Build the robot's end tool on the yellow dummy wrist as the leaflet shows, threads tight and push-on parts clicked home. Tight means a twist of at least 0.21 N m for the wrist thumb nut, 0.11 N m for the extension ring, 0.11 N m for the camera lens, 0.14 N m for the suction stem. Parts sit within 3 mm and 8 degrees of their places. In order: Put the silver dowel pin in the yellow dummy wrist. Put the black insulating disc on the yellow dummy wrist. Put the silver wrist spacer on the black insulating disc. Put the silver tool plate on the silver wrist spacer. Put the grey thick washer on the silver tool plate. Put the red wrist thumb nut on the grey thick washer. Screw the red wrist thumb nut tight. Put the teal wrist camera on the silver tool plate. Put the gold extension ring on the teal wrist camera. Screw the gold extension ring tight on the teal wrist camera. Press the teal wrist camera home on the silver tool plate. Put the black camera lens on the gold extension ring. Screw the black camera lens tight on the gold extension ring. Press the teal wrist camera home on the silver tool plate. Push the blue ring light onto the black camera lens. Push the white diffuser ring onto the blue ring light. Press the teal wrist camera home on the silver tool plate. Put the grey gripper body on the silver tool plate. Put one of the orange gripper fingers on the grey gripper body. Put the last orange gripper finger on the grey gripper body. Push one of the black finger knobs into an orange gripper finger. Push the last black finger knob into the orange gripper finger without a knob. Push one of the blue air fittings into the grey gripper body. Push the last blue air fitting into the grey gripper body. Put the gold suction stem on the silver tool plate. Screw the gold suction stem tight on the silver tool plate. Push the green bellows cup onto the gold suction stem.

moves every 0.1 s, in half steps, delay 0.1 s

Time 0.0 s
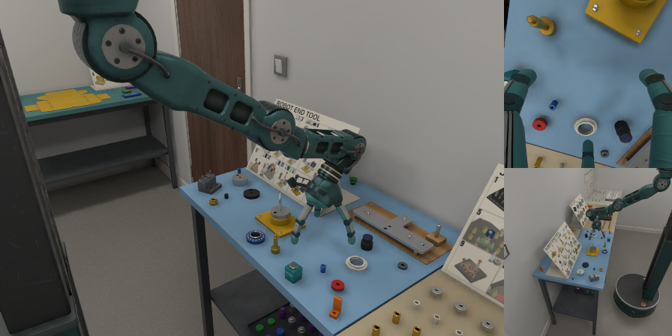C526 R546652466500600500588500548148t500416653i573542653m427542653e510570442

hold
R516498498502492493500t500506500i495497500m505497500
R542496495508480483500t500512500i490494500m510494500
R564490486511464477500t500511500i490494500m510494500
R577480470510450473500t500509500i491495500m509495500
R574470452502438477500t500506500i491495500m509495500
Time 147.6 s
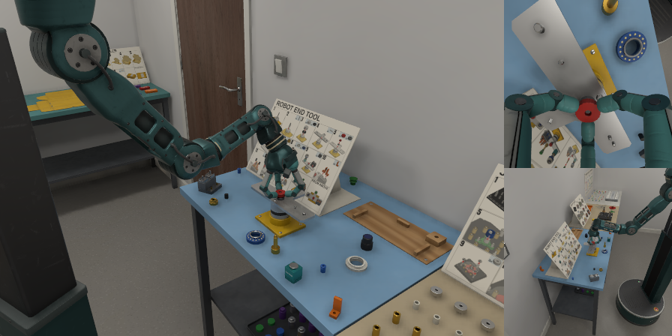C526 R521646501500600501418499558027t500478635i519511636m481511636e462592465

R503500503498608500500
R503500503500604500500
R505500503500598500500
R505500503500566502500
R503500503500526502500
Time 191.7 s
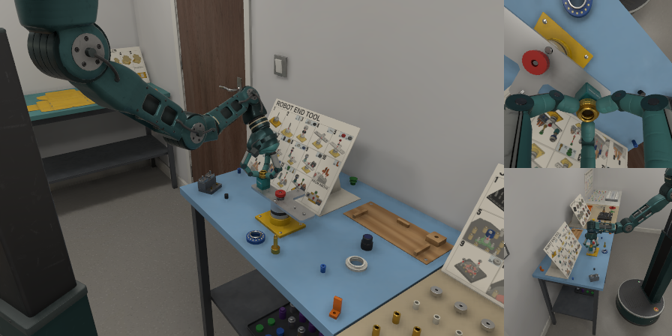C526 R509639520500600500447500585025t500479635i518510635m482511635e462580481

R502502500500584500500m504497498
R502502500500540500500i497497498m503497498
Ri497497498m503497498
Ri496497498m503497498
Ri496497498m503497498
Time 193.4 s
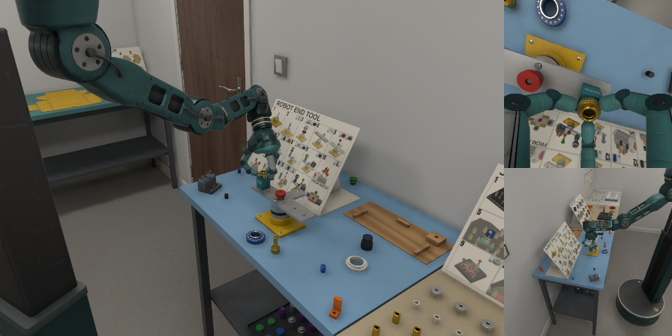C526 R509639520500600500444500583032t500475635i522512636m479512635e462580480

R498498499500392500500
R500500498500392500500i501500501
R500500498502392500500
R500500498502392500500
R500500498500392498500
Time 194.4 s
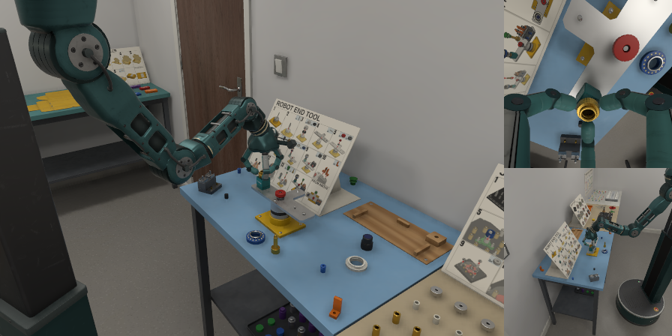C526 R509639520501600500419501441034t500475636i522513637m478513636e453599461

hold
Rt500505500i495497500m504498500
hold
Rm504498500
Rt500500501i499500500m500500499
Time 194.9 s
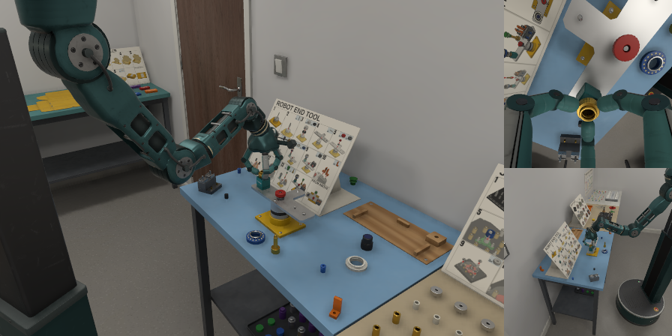C526 R509639520500600500419500441025t500479636i518510636m481511636e453599461

Rt500500499i497498498m503498498
Rt500502498i494497496m506497496
Ri495497497m505497498
R500502500t500501499i497498498m503498498
R500502500500524500500m503498499
R500504500500568502500
R500504500499598502500
R500502502498606500500
R500502502498608499500t500502499m504497498
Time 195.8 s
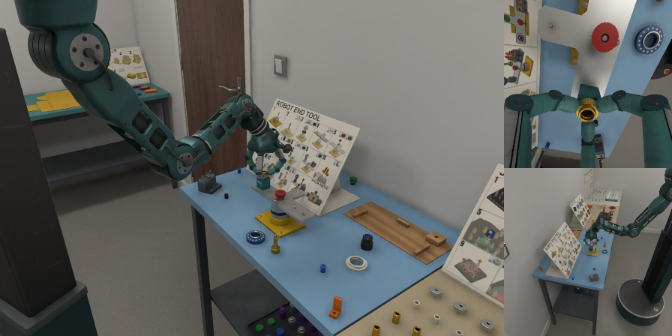C526 R509639519499600500400499500026t500478635i518510636m481511636e454595467

R500502502500608498500i496498498
R502502501500608500500m505497497
R502502501500608500500
R502502501498606500500m504497498
R502500501499604502500m504497498
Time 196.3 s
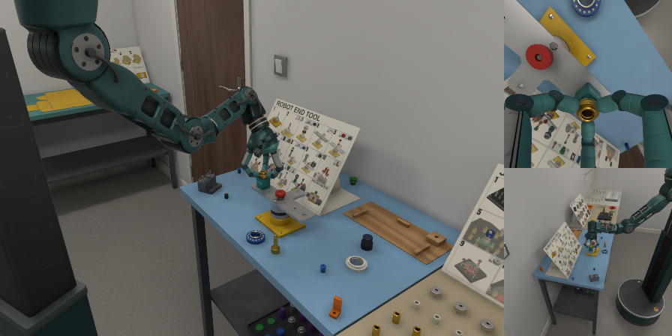C526 R509639520501600500439500579025t500479635i518510636m482511635e461580481

R502500500500584502500t500502499
R501500498500544502500i496497498
Ri496497498m503497499
R502500500500502502500i495497498
Rm503497498
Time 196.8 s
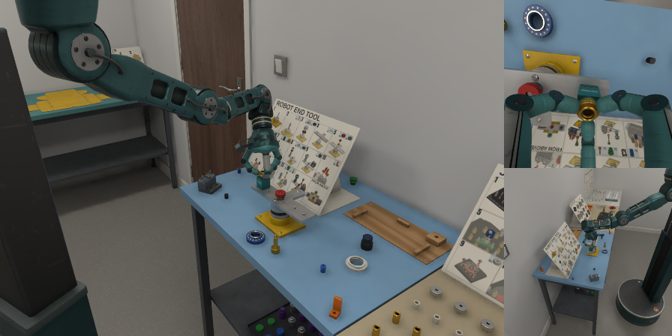C526 R509639520500600499483501599025t500479635i518510636m482510636e467570485

Ri495496497m503497498
R502502500i495496497m503497498
Rt500501500i497498498m502498499
Rt500501500i499500500m501500500
Rt500499500i501500500m499500500
Rt500498500i501501500m498501500
Rt500497500i502501500m498501500
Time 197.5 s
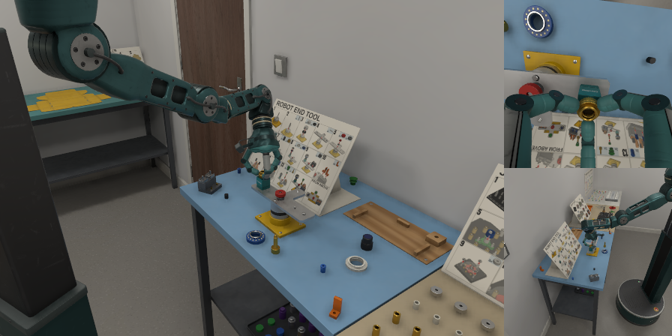C526 R509639519500600499483501599028t500478635i520511637m481511636e467570485

Rt500497500m498501500
Ri501501500
hold
R498500500500480500500
R498500500500440500500
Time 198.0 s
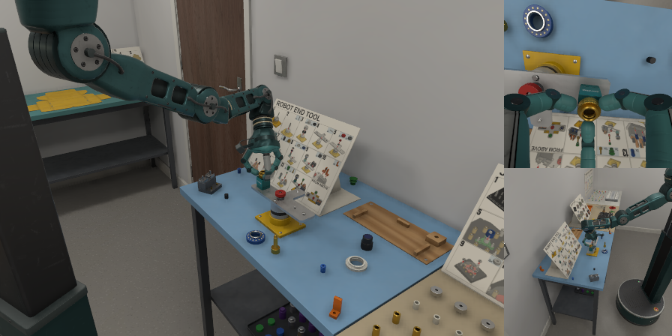C526 R509639520500600500477500597032t500475635i522512637m479512636e467571484

R498500500500408500500
R498500500500396500500i501500499m499501500
R498500499500394500500t500500501
R500500498500392500500i501500500
R500500498502392500500t500500501
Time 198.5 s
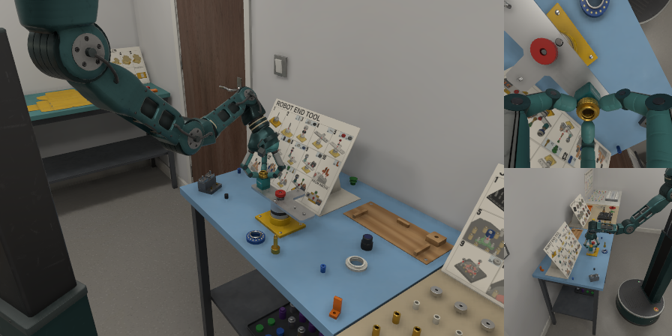C526 R509639520499600500408499539034t500475636i522513636m478513636e456590473

R500500498502392500500
R500500498500392498500t500499500
R500498500500392500500
R500500500502410500500
R502500500502450500500
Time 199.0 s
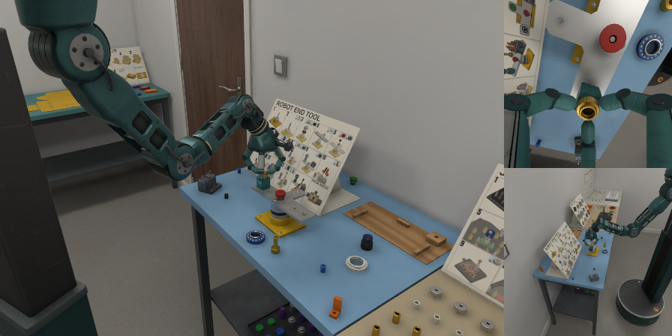C526 R509639520500600500418500443035t500474636i522513637m478513636e453599462

hold
hold
hold
Rt500505500i496498500m503498500
Rm504498500
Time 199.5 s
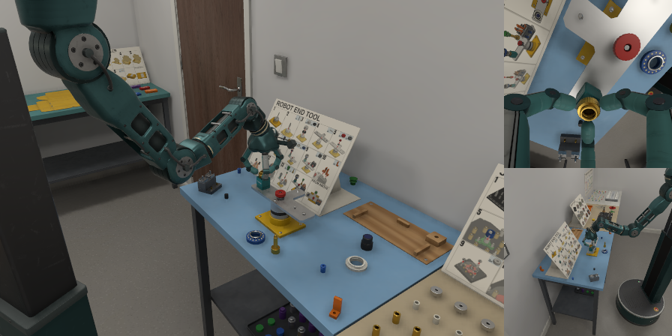C526 R509639520500600500419500441031t500476636i521512637m479512636e453599461

Rt500505500i496497500
Rt500503500i495497500m504498500
R500500500t500498500i499500499m500500501
Rt500500499i497498498m503499499
Rt500502498i495497496m505497496
hold
Rt500503499i494497497m505497497
Rt500502499i496498498m503498499
hold
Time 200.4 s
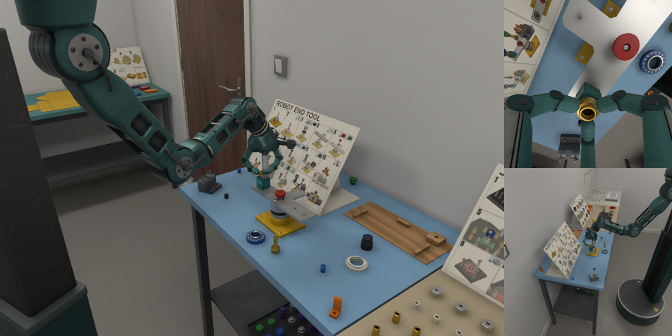C526 R509639520500600500419500441024t500479635i518510636m482510636e453599461

hold
R500502500500516500500
R500504500500558500500
R500504500500594500500
R500502500498606500500i496498498m504498498
R502502501498608500500t500502499i495497498
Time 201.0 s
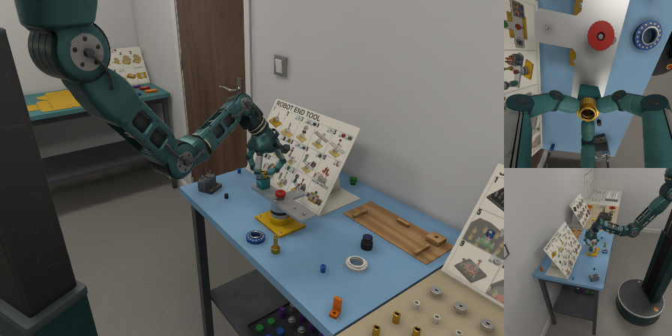C526 R509639520499600500400499496025t500479635i518510636m482510636e453596467

R502502501500608500500t500503499m505497498
R502502500500608498500
R502502501498608500500i495497497
R502502501498606500500
R502502501500602500500
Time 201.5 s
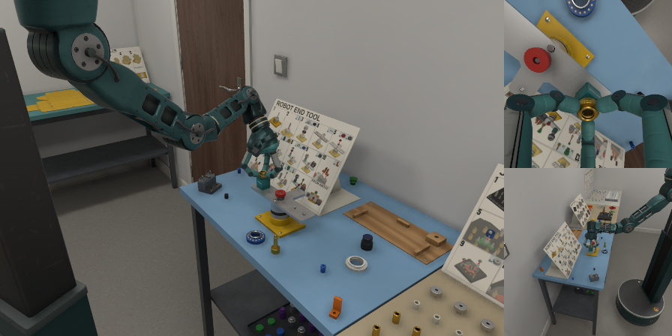C526 R509639520500600500443500582024t500479635i518510636m483510636e461581480

R502502500500590500500
R502502500500554502500
R502502500500518502500
hold
hold
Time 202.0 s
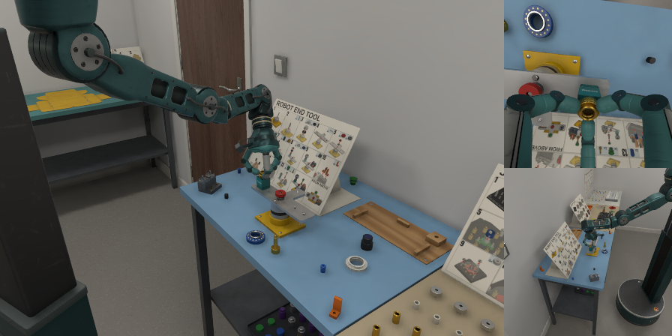C526 R509639520500600499483501599024t500480635i518510636m483510636e467570485

Rt500501499i496498498m503498498
Rt500501500i499499500m501499500
Rt500499500i501500500m499500500
Rt500498500i501501500m499501500
Rt500497500i501501500m498501500
Rt500497500i502501500m498501500
Ri502501500m498501500
Ri502501500
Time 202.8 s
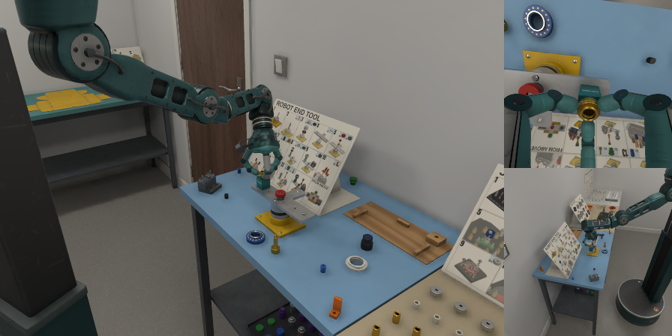C526 R509639519500600500483500598032t500476635i521512636m479512636e467570485

hold
Rt500499501m499501500
R500500502500490500500
R500500502500454500500m499501500
R500500500500416500500t500499500
R498500499500398500500
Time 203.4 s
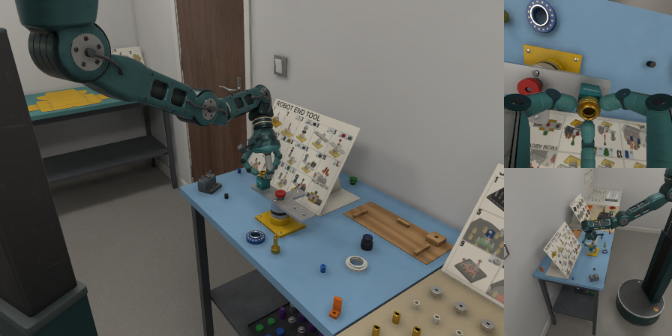C526 R510639520499600500452500588034t500475636i522513636m478513636e463578482

R498500499500392500500
R498500499500392500500
R500500498501392498500
R500500498502392500500
R500500498500394500500
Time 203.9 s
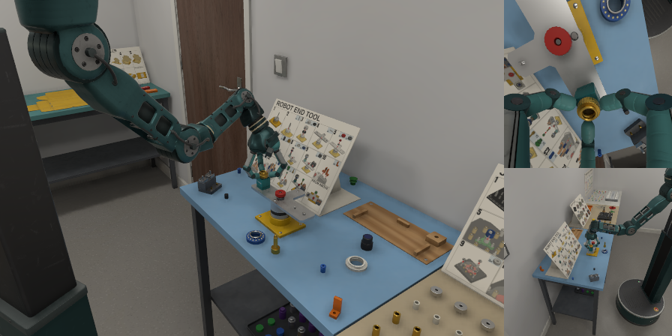C526 R509639520500600500401500516035t500474636i522513636m478513636e454595468

R500498498500392500500
R500498498502400500500
R502500500501438498500
hold
hold
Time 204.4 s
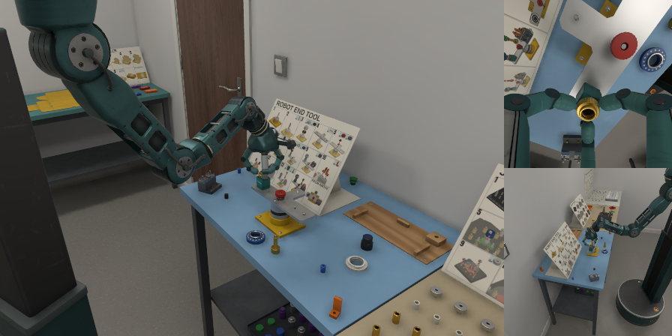C526 R509639520501600500419501441035t500474636i522513636m478513636e453599461

R500500500500500502500
hold
R500500498
Rt500503500i498499500m502499500
Rt500505500i496498500m504498500
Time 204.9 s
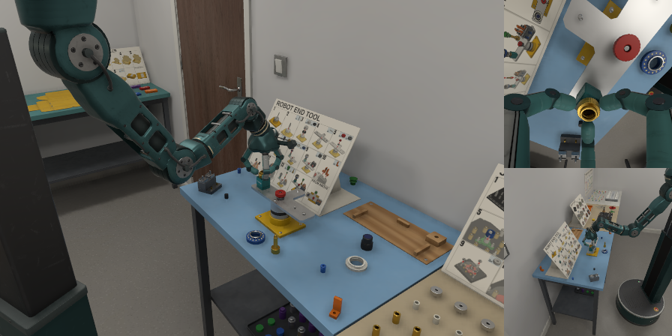C526 R509639520500600500419500441034t500474636i522513636m478513636e453599461

Ri496498500m504498500
Rt500504500i496498500m504498500
Rt500500501i496498500m500500499
Rt500499500i499499499m501499499
Rt500501498i496498497m504498497
Ri497498497
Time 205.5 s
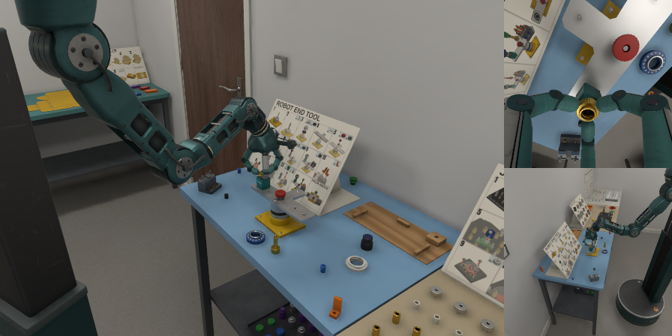C526 R509639520500600500419500441025t500479636i518510636m481511636e453599461

Ri497498498m505497498
Rm504498499
Rt500502500
hold
R500502500500508500500
R500504500500544500500t500502499
R500504500498584500500
R500502500498604500500m504497498
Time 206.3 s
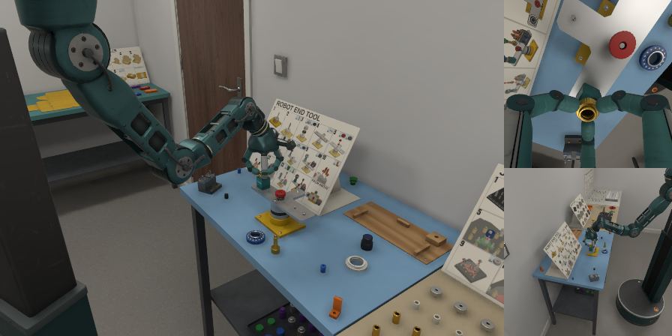C526 R509639519500600500405500470025t500479636i518510636m482511636e453598464

R500502502500608500500m504497498
R502502501500608500500t500503498i496497498m505496497
R502502501498608500500
R502502501498608500500m505496497
R502502501500608500500t500502499i495497498
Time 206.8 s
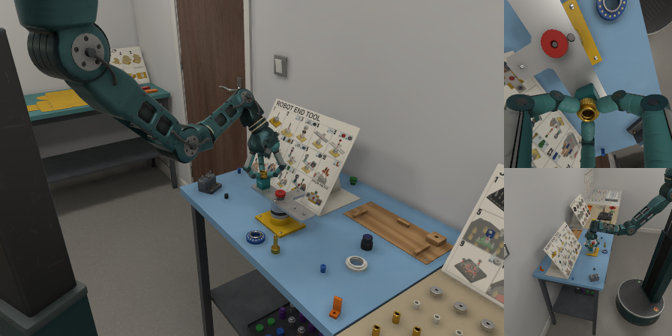C526 R509639520500600500418500557024t500479635i518510636m482510636e458586477

R502500501500604500500
R502500501498598500500
R502502500499566502500
R502500500500526502500
Rm504497498
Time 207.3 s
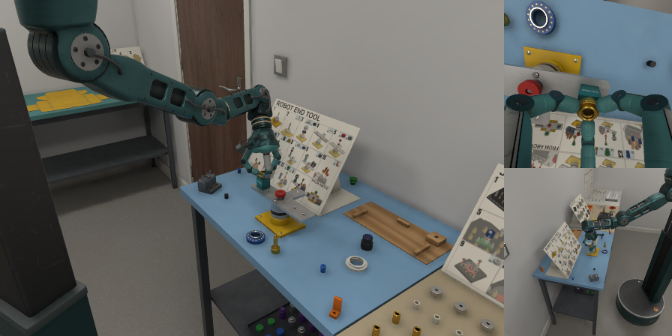C526 R509639520500600499482501598024t500479635i518510636m483510636e467570485

R502502500i495496497m504497498
Ri496497497m503497498
Rt500501500i498499499m502499499
Rt500499500i500500501m500500499
Rt500498500i501501500m499500500
Rt500498500i501501500m499501500
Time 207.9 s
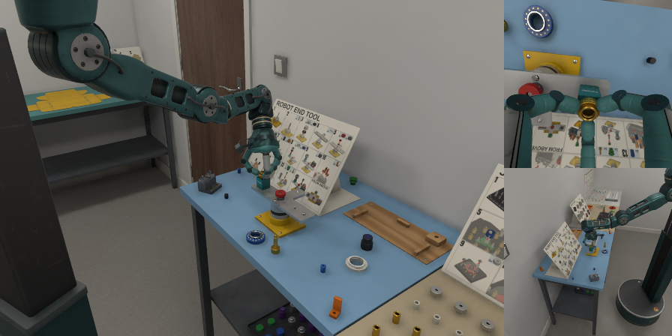C526 R509639520500600499483501599026t500479635i519511637m482511636e467570485

Rt500497500i502501500m498501500
Ri502501500m497501500
hold
hold
hold
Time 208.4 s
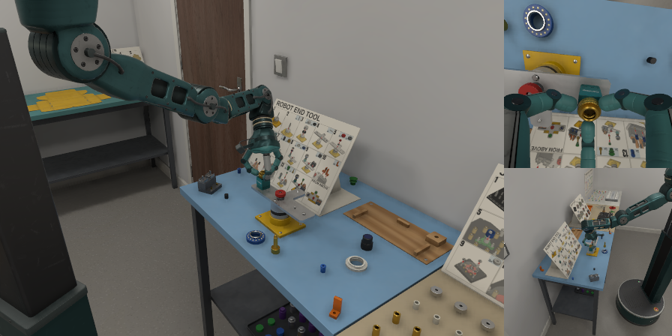C526 R509639519500600500483500598033t500475635i522512637m479512636e467570485

R500500500500498500500
R500500500500466500500t500499501i501500500
R499500502500424500500
R498500500500400500500
R498498499500394500500m499500500
R497500497500394500500
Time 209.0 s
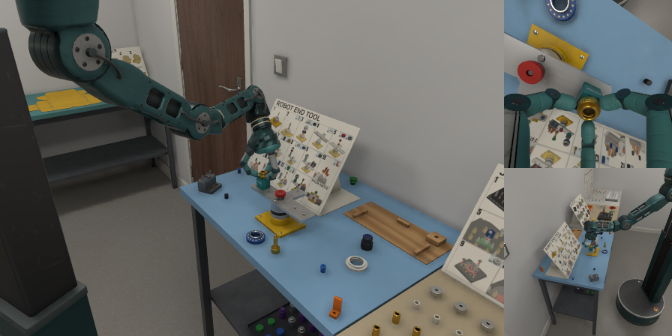C526 R509639520499600500432500573034t500474636i522513637m479512636e459585477

R499500496500392500500
R500500498502392500500
R500500498502392500500
R500500498500392498500
R500500498500394498500
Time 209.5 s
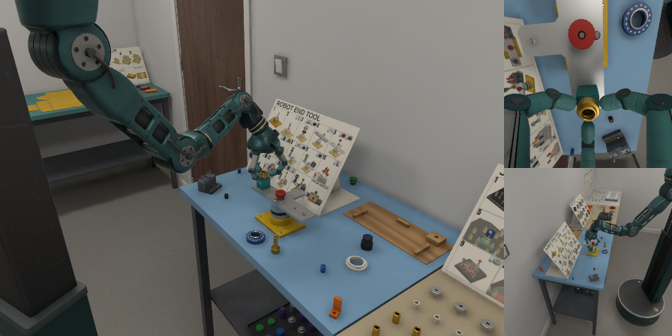C526 R509639520499600500402499481034t500474636i522513637m478513636e453597464

R502500500502426500500
R502500500502468500500
hold
hold
Rt500501500i499499500
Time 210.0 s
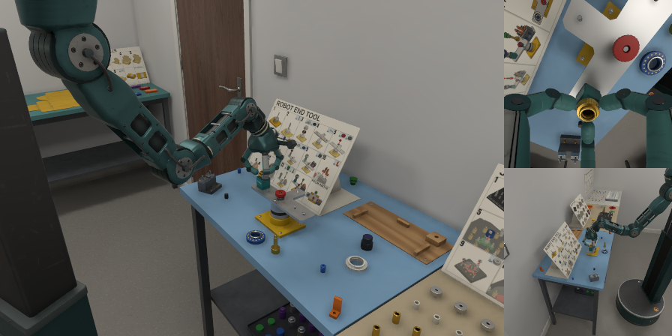C526 R509639520501600500419501441034t500474636i522513637m478513636e453599461

Rt500505500i495497500m504498501
hold
Rt500504500i495497500m504498500
Rt500499500i495497500
Rt500500499i498499498m503498498
Rt500502498i496498496m505497497
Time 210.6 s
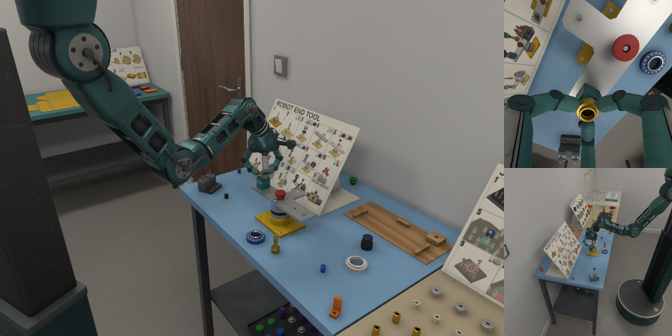C526 R509639519501600500419500441025t500478636i517510636m481511636e453599461

Ri497498497m504498498
Rt500502499
Rm503498498
hold
R500500500
Rm503498498
R500502500500532502500
R500502500500576502500
R500502500498602500500
R500502502498608500500i497498498m504497498
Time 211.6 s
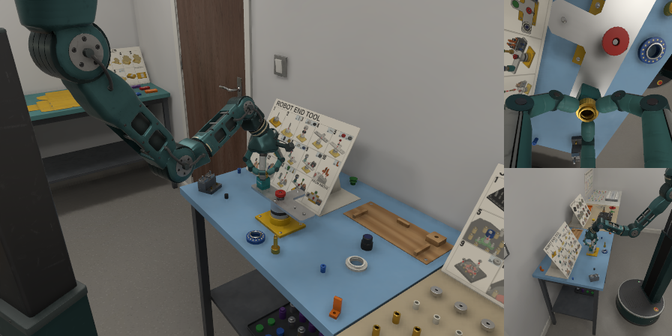C526 R509639519499600500403500474025t500478636i517510636m481511636e453597465

R500502502500608500500t500502499i496497498m504497498
R502500501500608498500m505496498
R502500501498608500500m504497498
R502502501498608500500t500502499m504497497
R504502501500606500500i496497497m504497497
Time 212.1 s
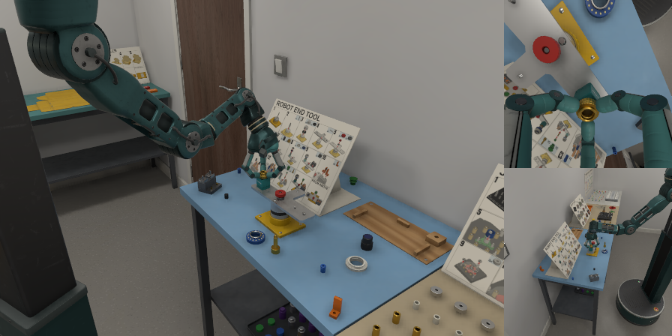C526 R509639520500600500427500568025t500479635i518510636m482511636e460583479

R504500501500604500500i496497497m504497498
R504500499500578502500i495496497m503497498
R504500499500536502500i495496497m503497498
Ri495496497m503497498
R502500500i495496497m503497498
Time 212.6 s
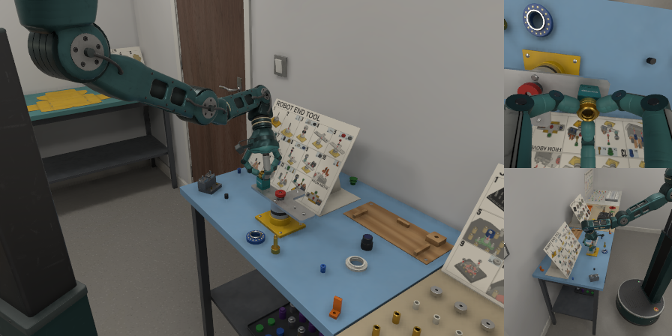C526 R509639520501600500483501599025t500479635i518510636m482510636e467570485

Ri495496497m503497498
Ri496496497m503497498
Rt500501500i498498499m501499499
Rt500499500i499500500m500500501
Ri501500500m499500500
Rt500498500i501501500m499501500
Rt500497500i502501499m498501499
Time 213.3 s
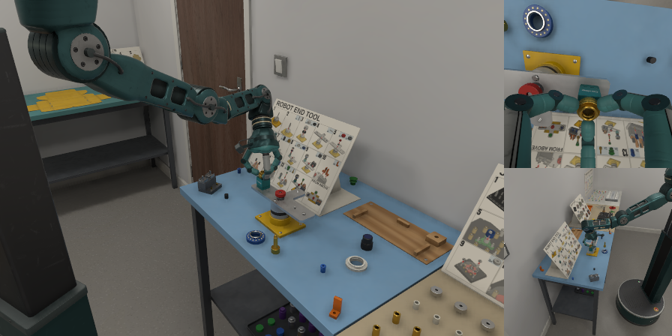C526 R509639520501600500483500599028t500478635i520511637m481511636e467570485

Rm498501500
Rm498501500
Ri501500500
R500500502500472500500
R499500502500432500500
